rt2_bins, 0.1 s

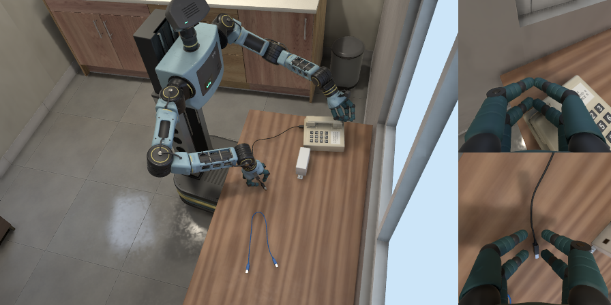R 422 -284 40, 11 20 -97, 65 72 22, 20, tips 19 -18 131, 19 18 131, -19 18 131, -19 -18 131. L 695 102 87, 66 -25 -71, -35 -94 1, 0, tips 19 5 130, 19 -8 130, -19 -8 131, -19 4 127. Base. Camera 829 -1070 1422, -33 50 -80, 91 40 -13

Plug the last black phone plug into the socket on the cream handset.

0 128 128 129 129 126 128 209 128 128 128 128 128 128 128 128 128 128 128 128 128 128 128 128 128 128 255 128 128 128 128 128 128 128 128 128 128 128 128 128 128 128
